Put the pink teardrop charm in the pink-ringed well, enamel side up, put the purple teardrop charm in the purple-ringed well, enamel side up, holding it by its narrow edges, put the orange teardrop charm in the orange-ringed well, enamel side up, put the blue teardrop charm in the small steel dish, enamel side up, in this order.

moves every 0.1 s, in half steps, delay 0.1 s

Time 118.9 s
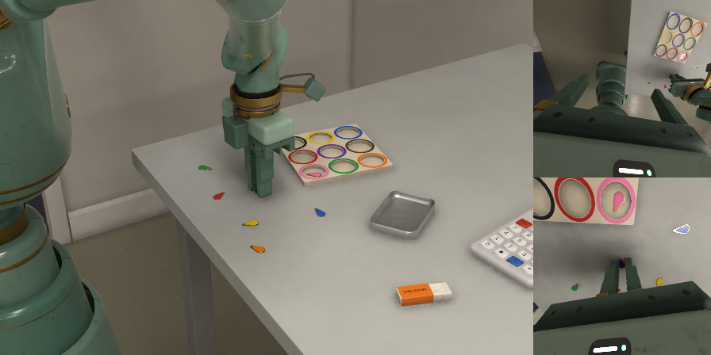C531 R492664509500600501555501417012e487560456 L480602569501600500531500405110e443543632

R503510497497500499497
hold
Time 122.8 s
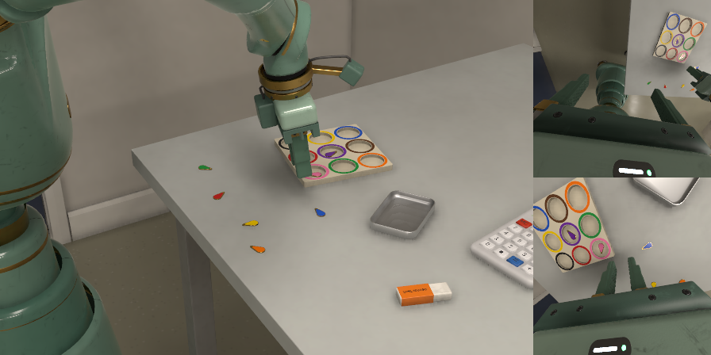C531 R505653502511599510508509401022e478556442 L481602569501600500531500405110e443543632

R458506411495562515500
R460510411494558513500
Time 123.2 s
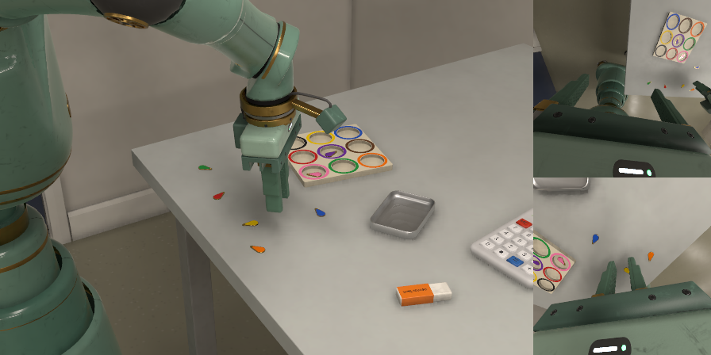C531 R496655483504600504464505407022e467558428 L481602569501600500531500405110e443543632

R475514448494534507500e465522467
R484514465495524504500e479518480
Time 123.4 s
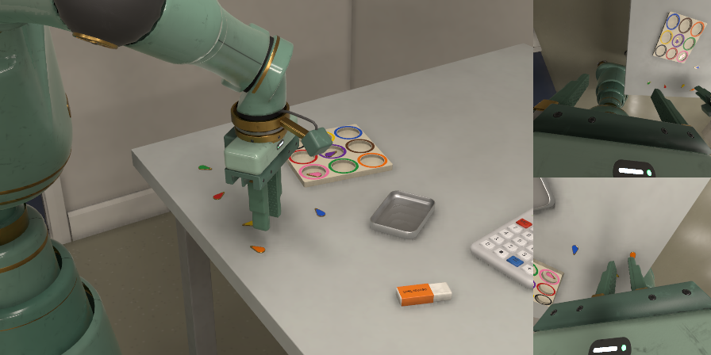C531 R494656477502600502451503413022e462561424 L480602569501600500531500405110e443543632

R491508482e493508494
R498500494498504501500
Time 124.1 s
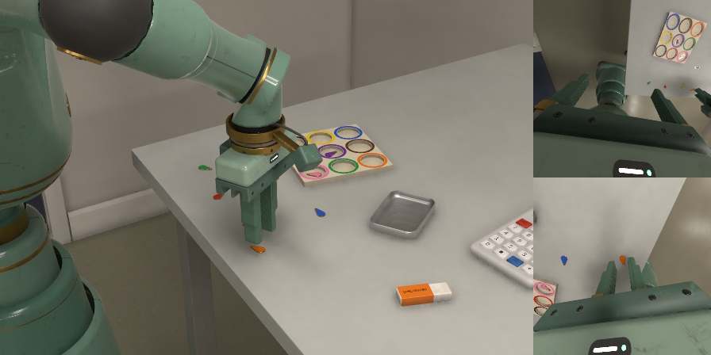C531 R493658475501600500446501416022e461562423 L481602569501600500531500405110e443543632

R496528501499496503500
R496528501
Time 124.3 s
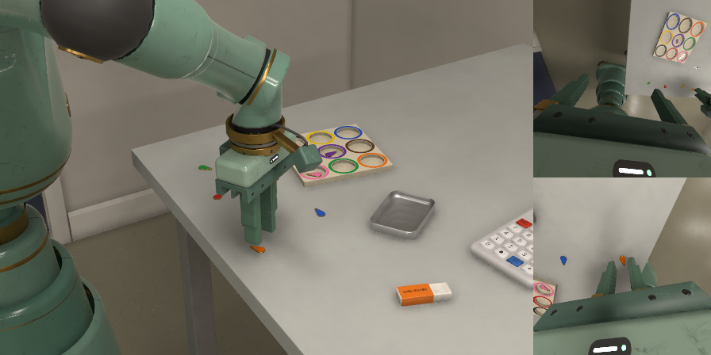C531 R492660475500600499447500415022e464562425 L480602569501600500531500405110e443543632

R497520499502500499497
R498512501
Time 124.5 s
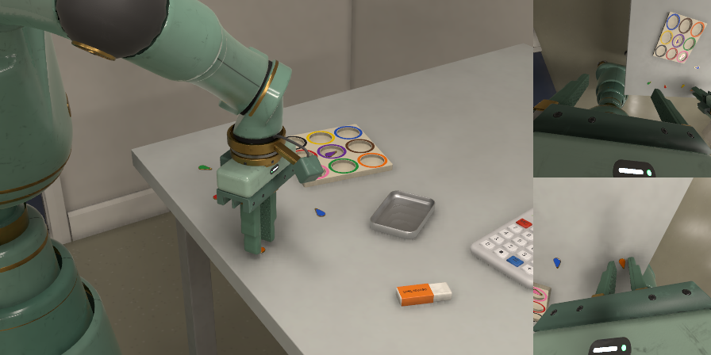C531 R492663475500600500448499415022e465563426 L481602569501600500531500405110e443543632

R500508500500500500497
R500508500
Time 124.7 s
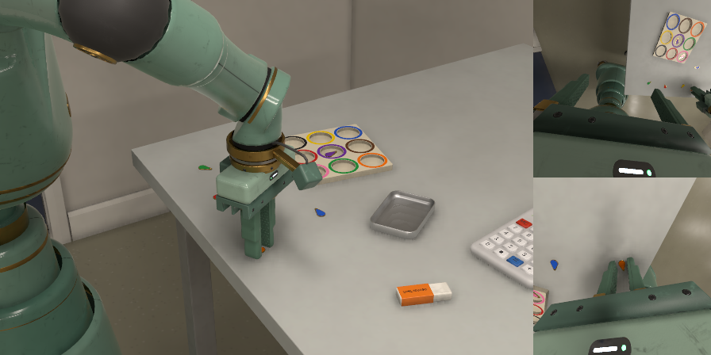C531 R492664475500600500448500415016e465563426 L480602569501600500531500405110e443542632

R499508498500500500497
hold
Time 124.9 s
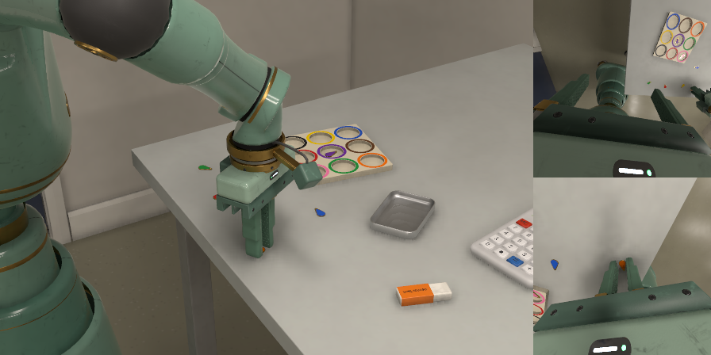C531 R492664475500600500448500415013e465563426 L480602569501600500531500405110e443543632

R497508499498500501497
hold
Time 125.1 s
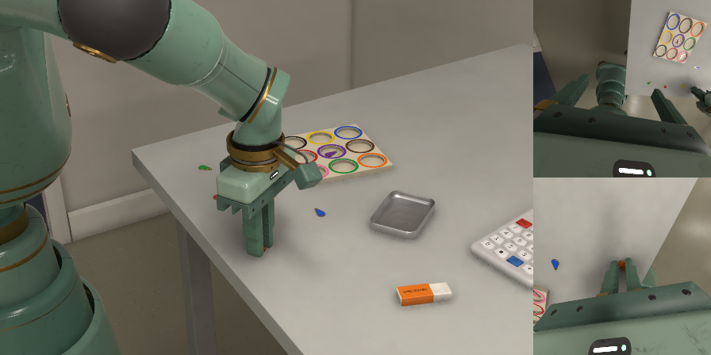C531 R492664475501600501448501415012e465563426 L480602569501600500531500405110e443543632

hold
R497488497e487504488
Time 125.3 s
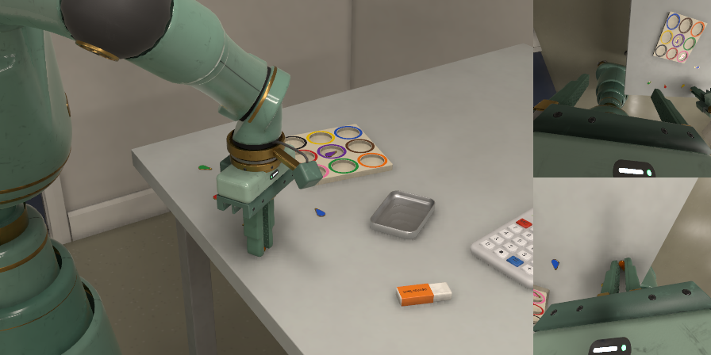C531 R492664475500600500448500415011e465563426 L480602569501600500531500405110e443543632

R501468502500498500500e481496486
R520458524503486497500
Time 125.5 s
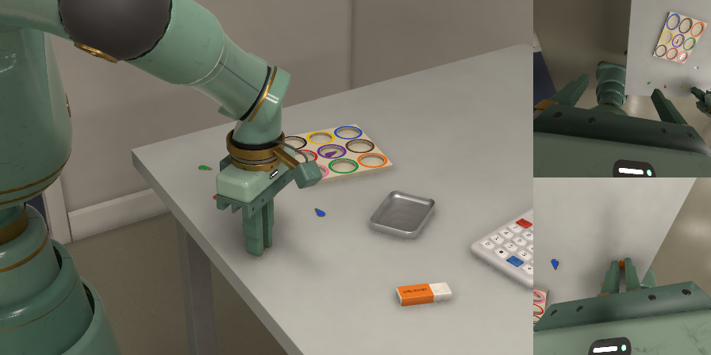C531 R492662475500600500448500415012e463563424 L481602569501600500531500405110e443543632

R538462547504472494500
R555470566505460491500
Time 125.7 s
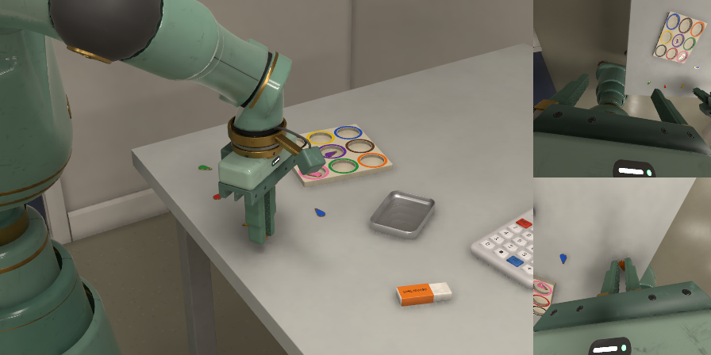C531 R495657478502600502454502411011e466559428 L480602569501600500531500405110e443543632

R563478576506452489500
R564486578505448485500
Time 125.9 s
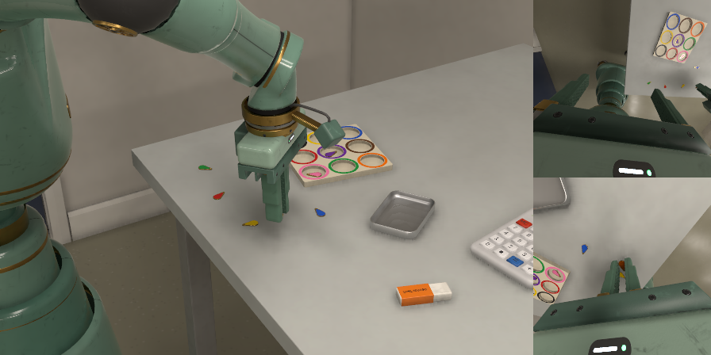C531 R502654486505600504470505405011e472556435 L481602569501600500531500405110e443543632

R564492580506444483500
R565496582506442483500e543512554
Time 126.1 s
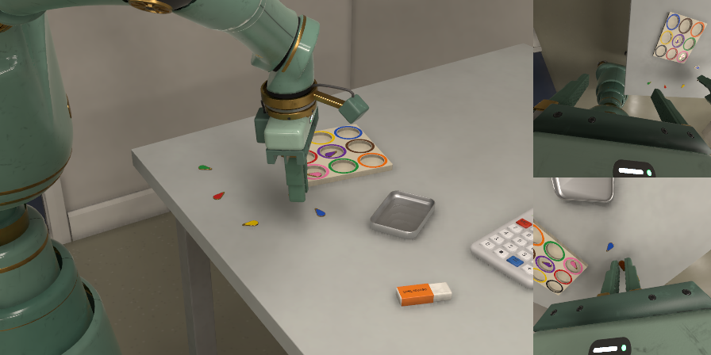C531 R509653495510599507491508401011e478555441 L481602569501600500531500405110e443543632

R567500581503444481500e541518553
R566504579503446480500
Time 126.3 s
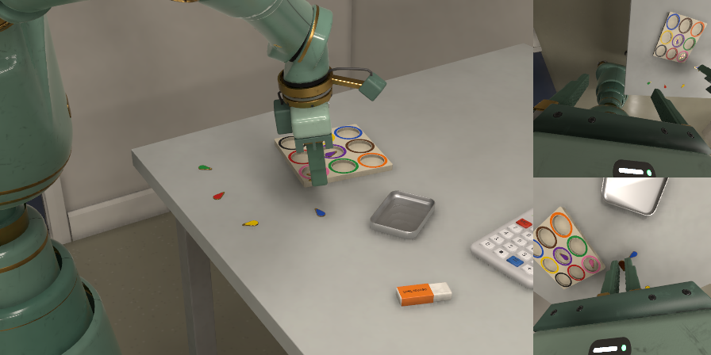C531 R516653504514598511513509401011e482557448 L481602569501600500531500405110e443542632

R565508577501448480500
R561512572501454480500
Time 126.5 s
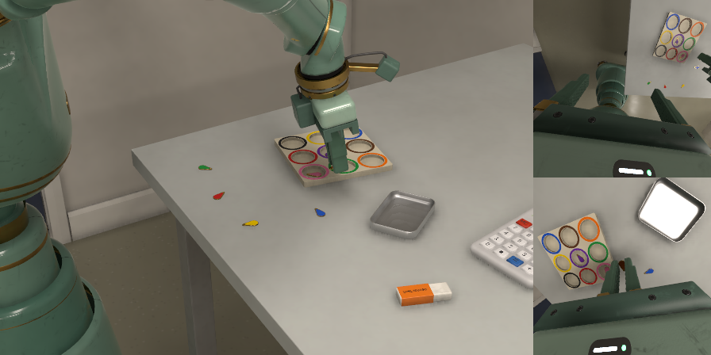C531 R523654513519597514534507406011e487559455 L481602569501600500531500405110e443542632

R552516561500460483500
R537516543499470486500
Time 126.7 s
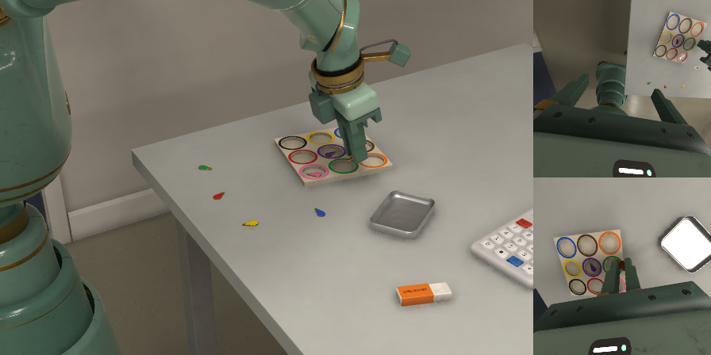C531 R530656521522596517549504413011e489562461 L481602569501600500531500405110e443542632

R524512527500480489500
R513506512501490493500
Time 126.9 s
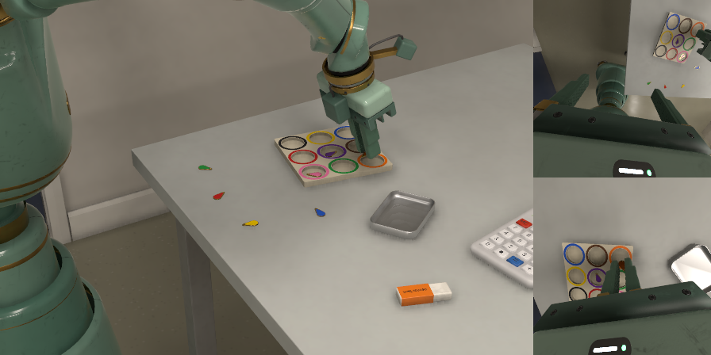C531 R533658525524595519558501419011e491563465 L481602569501600500531500405110e443542632

hold
hold
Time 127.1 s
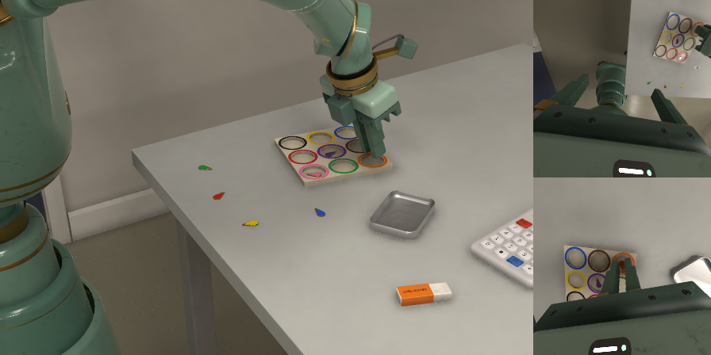C531 R535658526525595520560501420011e491563465 L481602569501600500531500405110e443542632

hold
R500498500
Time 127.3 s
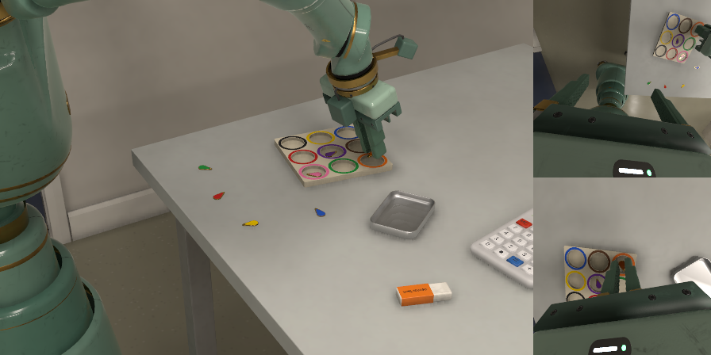C531 R535658526526594520560501420012e491563465 L481602569501600500531500405110e443542632

hold
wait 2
R498508501499498498500e502488516
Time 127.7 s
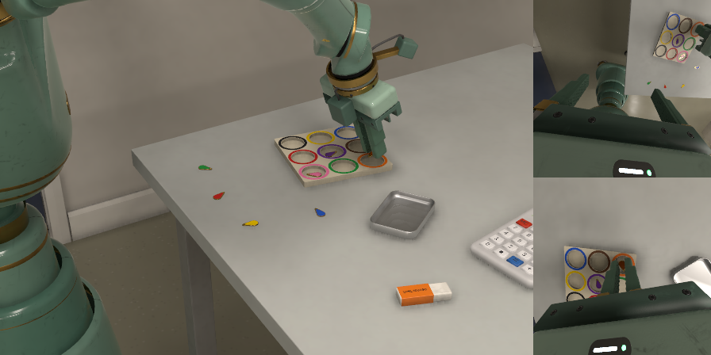C531 R535658526526594520560501420012e491563465 L481602569501600500531500405110e443542632

R497514499e504490522
R499508498e503496512
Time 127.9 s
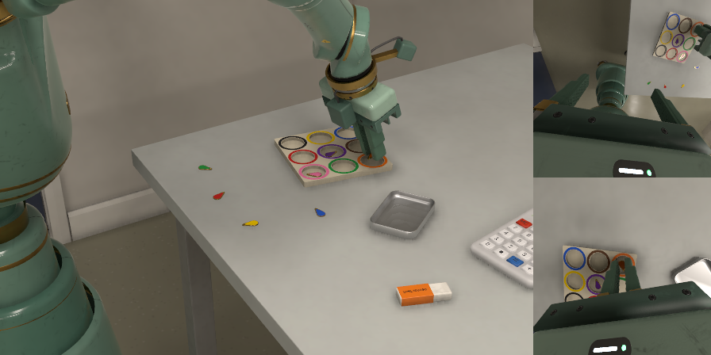C531 R534660526526594520561500421011e491561467 L481602569501600500531500405110e443542632

R497504499498500501507
hold
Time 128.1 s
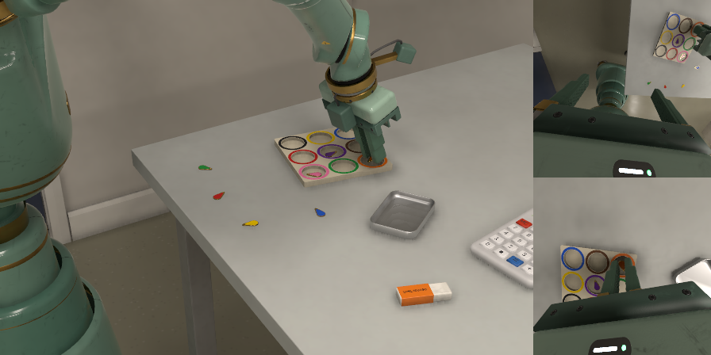C531 R534660526526595520561500421011e491561468 L481602569501600500531500405110e443542632

hold
hold
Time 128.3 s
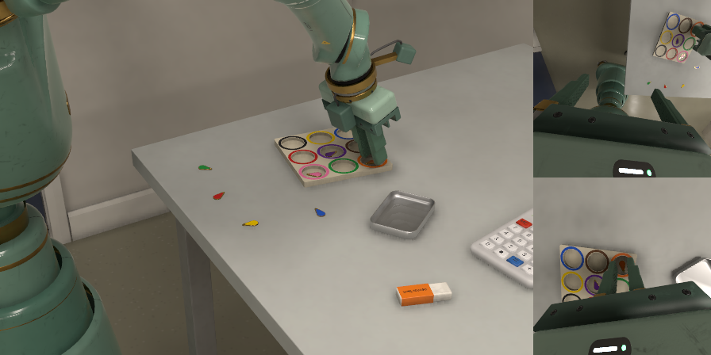C531 R534660526526595519561500421018e491561468 L481602569501600500531500405110e443542632

hold
hold
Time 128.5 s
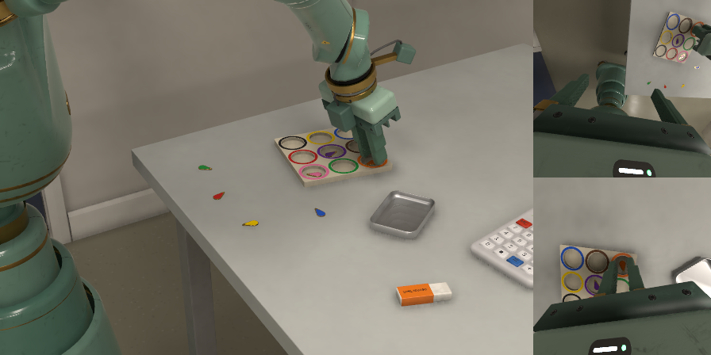C531 R534660526526595519561500421018e491561468 L481602569501600500531500405110e443542632

R500486500
R497472497499496498504
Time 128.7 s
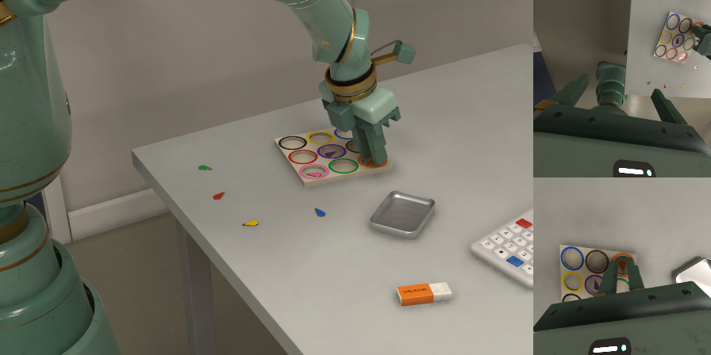C531 R534659526526595519561500421018e491560468 L481602569501600500531500405110e443542632

R486468482493478499500
R475472465486460501500
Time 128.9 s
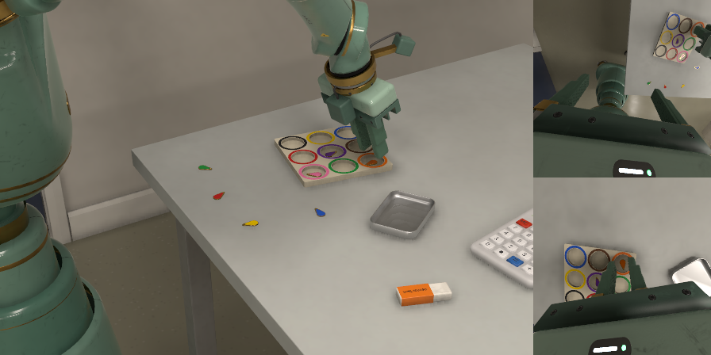C531 R533656524525595519567497425022e490558465 L481602569501600500531500405110e443542632

R467480451479444502500
R462488442475434503500
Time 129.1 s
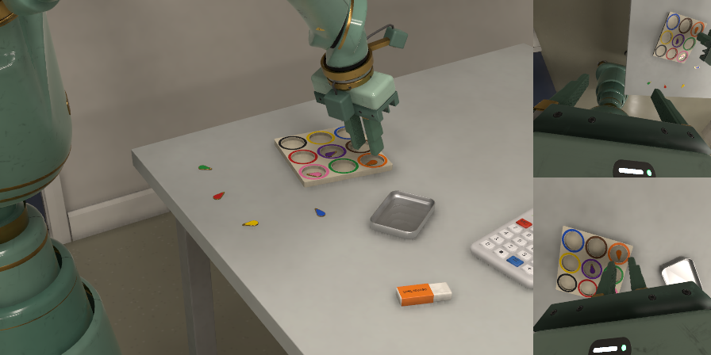C531 R530653519521596517580492441022e488556461 L481602569501600500531500405110e443542632

R459496441476426505500
R457500442479424506500
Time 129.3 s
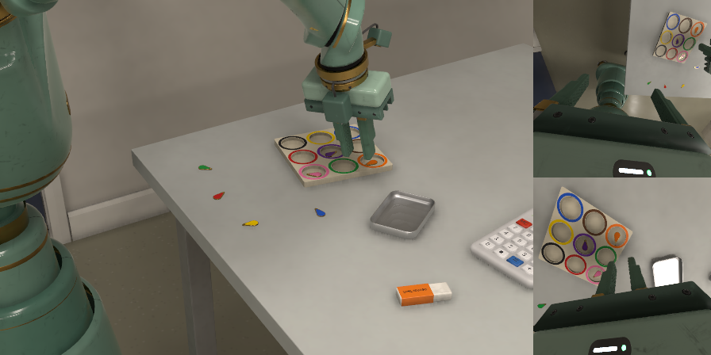C531 R526653512516598513593489465022e486556456 L481602569501600500531500405110e443542632

R458504439480422508500
R461508440482426509500e486504471
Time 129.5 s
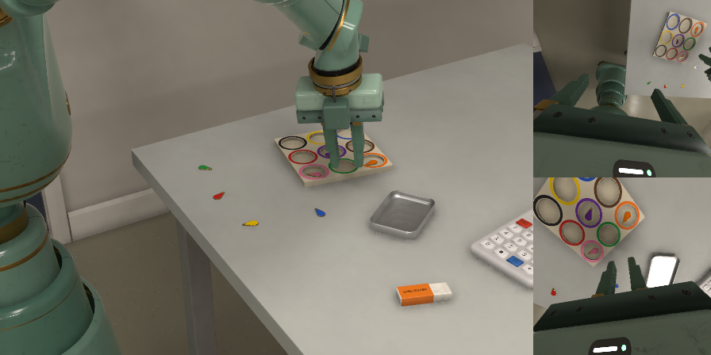C531 R521653506510599509599490496022e484557451 L481602569501600500531500405110e443542632

R463512446485434510500e486500475
R466516453488442509500e493502488
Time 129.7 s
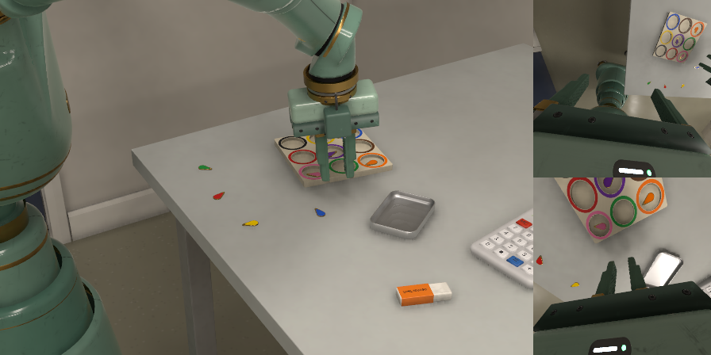C531 R516655498504600504596495527022e483557448 L480602569501600500531500405110e443542632

R476516467490454508500e496496495
R486512480494468507500e501498502
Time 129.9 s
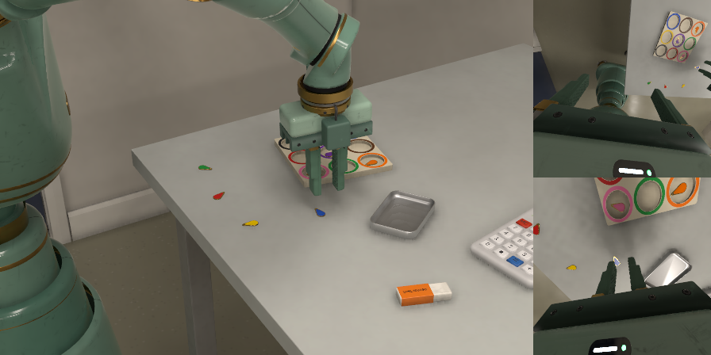C531 R514657496501600502592498540022e482557447 L481602569501600500531500405110e443542632

R492508490497484503500
hold
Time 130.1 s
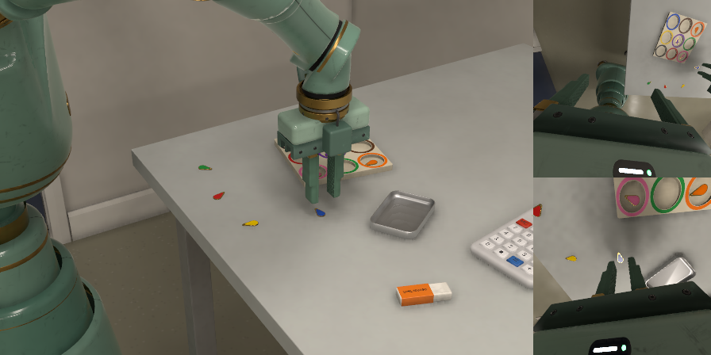C531 R513658494500600501589500546022e482557447 L481602569501600500531500405110e443542632

hold
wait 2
R497514499
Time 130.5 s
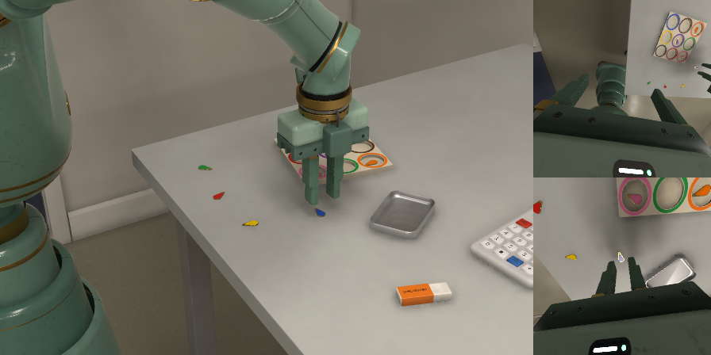C531 R513658494500600501589500546022e482557447 L481602569501600500531500405110e443542632

R495528498497500499500
R495528498
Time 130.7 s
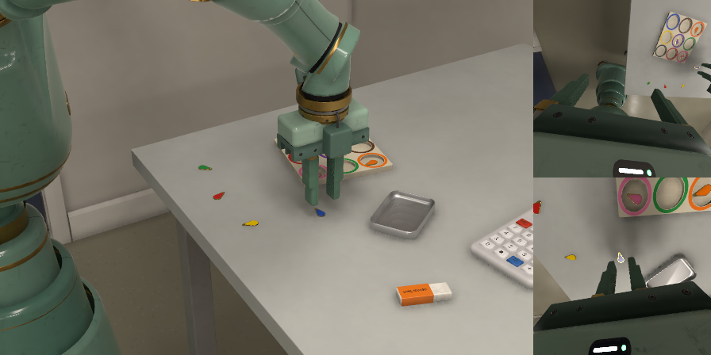C531 R513660494500600501589500546022e483559448 L481602569501600500531500405110e443542632

R497520499499500498497
R499514498
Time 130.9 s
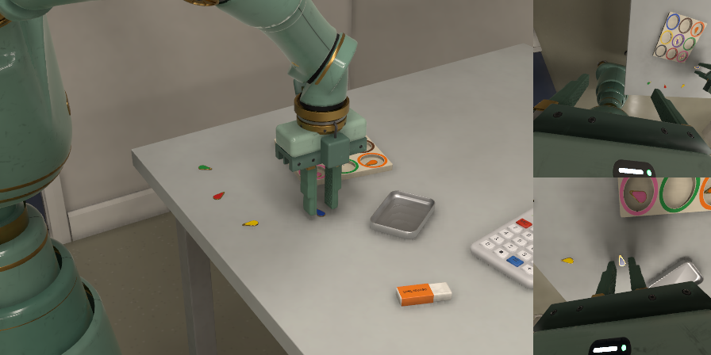C531 R513663494500600500589500546022e484560449 L481602569501600500531500405110e443542632

R500508500
R500506500
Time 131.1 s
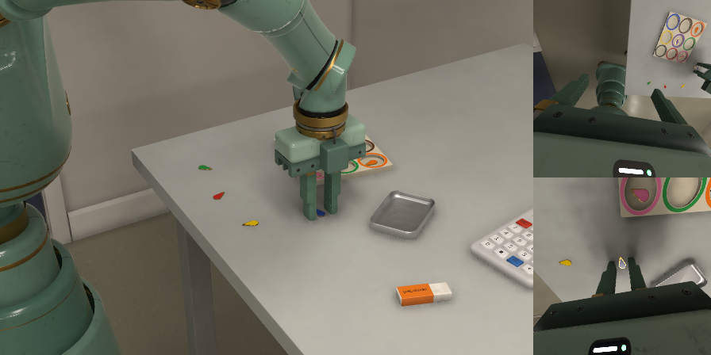C531 R513664494501600500589499546022e484560449 L480602569501600500531500405110e443542632

hold
hold
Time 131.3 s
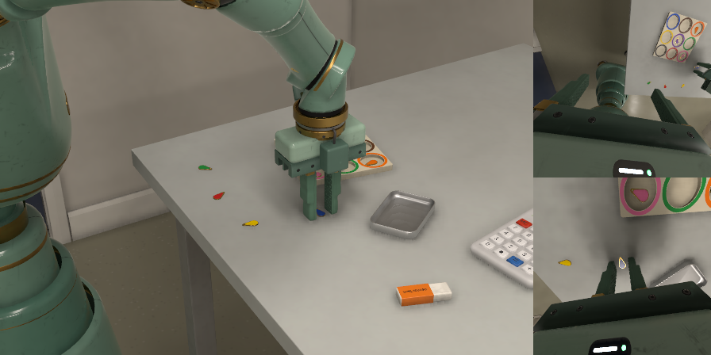C531 R513664494501600500589499546020e484560449 L480602569501600500531500405110e443542632

R499508498500500500497
hold
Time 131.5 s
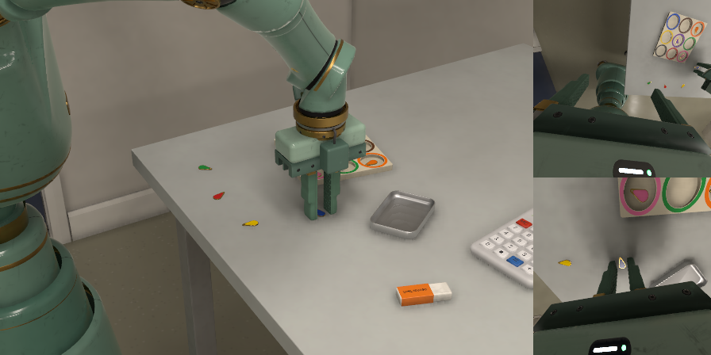C531 R513664494501600500589499546017e484560449 L480602569501600500531500405110e443542632

R499508498500500500497
hold
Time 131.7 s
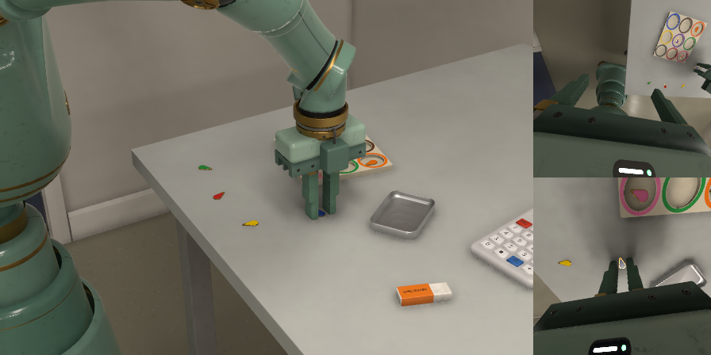C531 R513664494500600500589499546013e484560449 L480602569501600500531500405110e443542632

R499508498500500500497
hold
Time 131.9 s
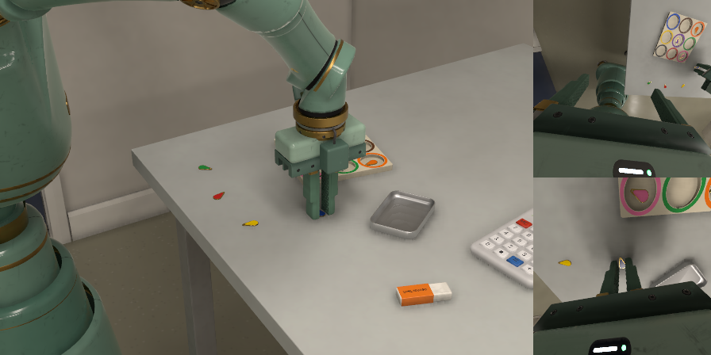C531 R513664494501600500589499546011e484560449 L480602569501600500531500405110e443542632

hold
R499488498
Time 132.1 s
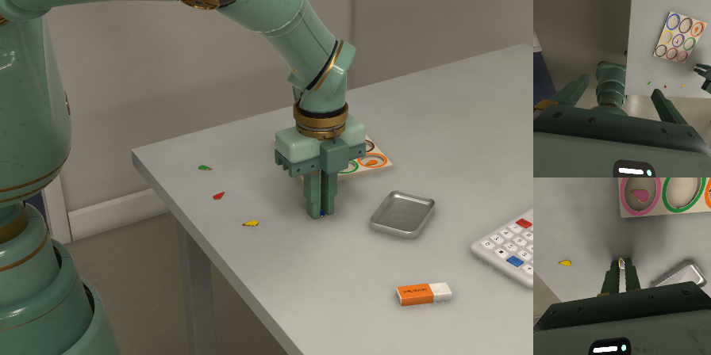C531 R513664494501600500589499546011e484560449 L480602569501600500531500405110e443542632

R504468499
R525452497
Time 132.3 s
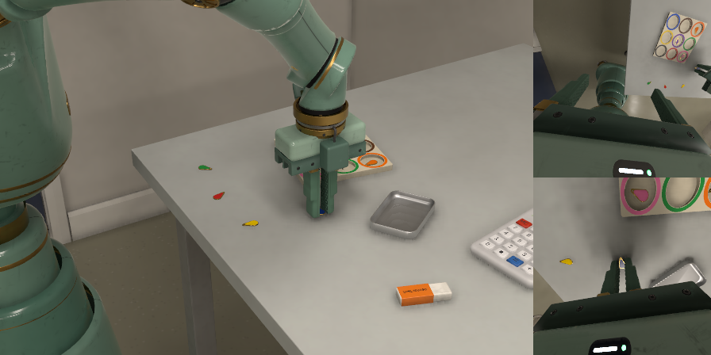C531 R513661494501600500589499546011e483558448 L481602569501600500531500405110e443542632

R546452492
R571466489
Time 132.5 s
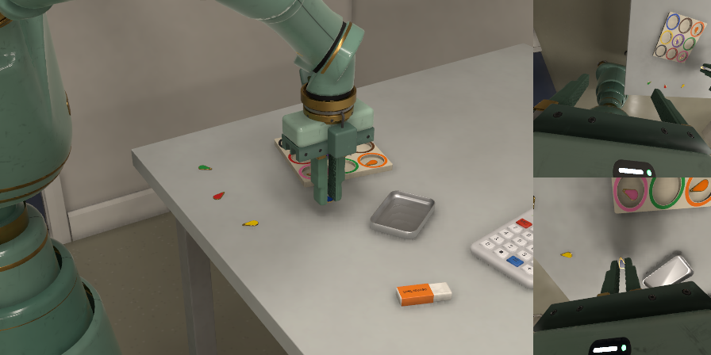C531 R518655493501600500589499546011e482556448 L480602569501600500531500405110e443542632

R586484489
R582504489
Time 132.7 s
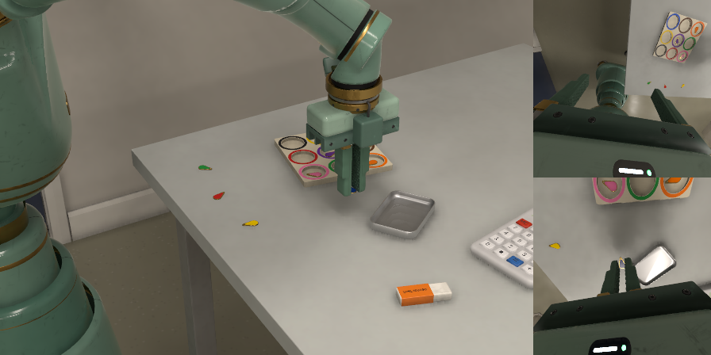C531 R528654491500600500589500546011e484558451 L481602569501600500531500405110e443542632

R572516491
R551522493
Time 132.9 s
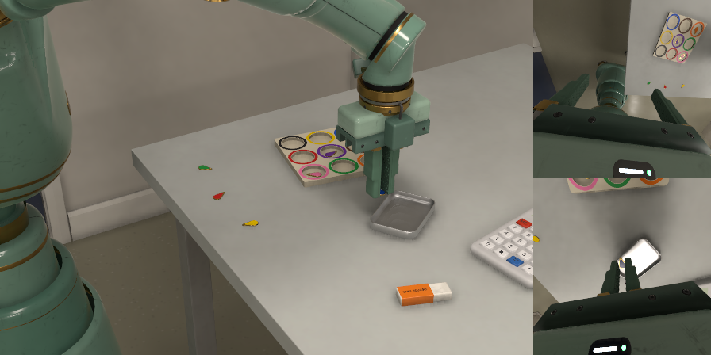C531 R536655490500600500589500546011e487561454 L481602569501600500531500405110e443542632

R530522494e512514525
R514512497e507502517
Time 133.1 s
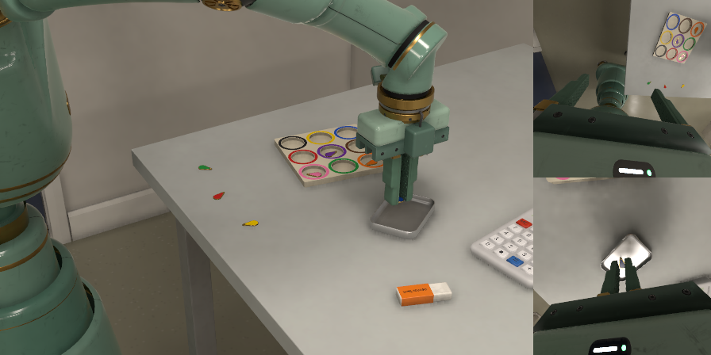C531 R540658489500600500589500546011e488563457 L481602569501600500531500405110e443542632

Re502498506
hold
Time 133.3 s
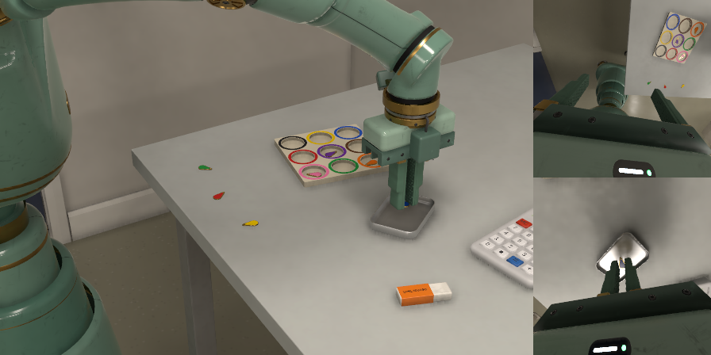C531 R540658489500600500589500546011e489563458 L481602569501600500531500405110e443542632

hold
hold
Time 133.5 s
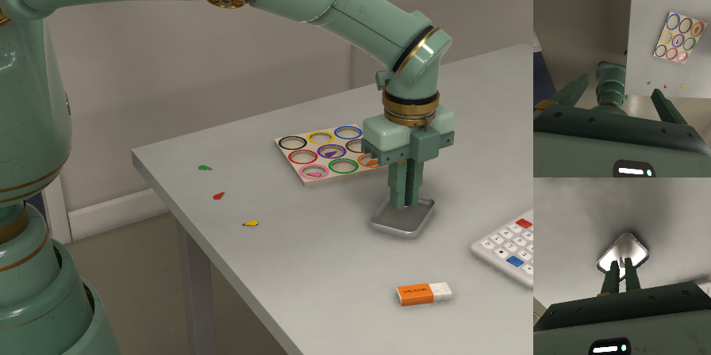C531 R540658489500600499589500546011e489563458 L481602569501600500531500405110e443542632

R499512498502500499500e503500507
R500522496e507500517
